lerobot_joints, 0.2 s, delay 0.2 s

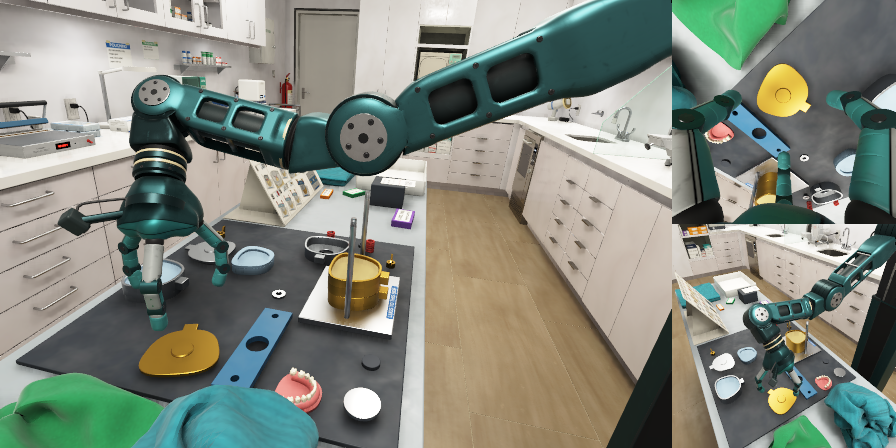R joints -8 56 44 40 -109 82, 610 142 1002, 0 0 -100, 45 -89 0, 109, tips 0 -63 153, 54 31 152, -54 31 152. Torso joints 750. Base. Camera 275 485 1287, 27 -88 -38, -95 -32 5
{"j1.pos": -8.0, "j2.pos": 56.1, "j3.pos": 43.7, "j4.pos": 40.0, "j5.pos": -109.3, "j6.pos": 81.9, "grip.pos": 74, "thumb_x.pos": 0.0, "thumb_y.pos": -63.1, "thumb_z.pos": 152.5, "index_x.pos": 54.4, "index_y.pos": 31.4, "index_z.pos": 152.2, "middle_x.pos": -54.0, "middle_y.pos": 31.2, "middle_z.pos": 152.4, "t1.pos": 749.6, "forward.pos": 0.0, "left.pos": 0.0, "turn_left.pos": 0.0}

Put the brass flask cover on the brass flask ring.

{"j1.pos": -8.0, "j2.pos": 55.9, "j3.pos": 43.7, "j4.pos": 40.0, "j5.pos": -109.2, "j6.pos": 81.7, "grip.pos": 74, "thumb_x.pos": 0.0, "thumb_y.pos": -62.9, "thumb_z.pos": 152.2, "index_x.pos": 54.6, "index_y.pos": 31.7, "index_z.pos": 152.0, "middle_x.pos": -54.4, "middle_y.pos": 31.1, "middle_z.pos": 152.3, "t1.pos": 711.0, "forward.pos": 0.0, "left.pos": 0.0, "turn_left.pos": 0.0}
